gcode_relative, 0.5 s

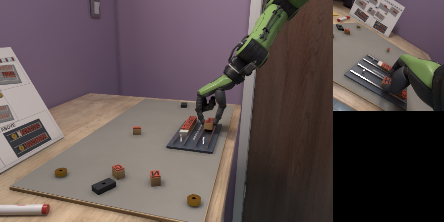R 295 -430 59, 9 6 -99, 63 -78 1, 9, tips 15 29 124, 15 62 125, 7 44 63, -10 42 56. Base. Camera 838 127 320, -55 -78 -29, -82 57 0

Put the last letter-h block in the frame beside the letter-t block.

G91 G1 X-0.5 Y-1.5 Z-10.8 A-0.3 B0.4 C-1.0 S0.0
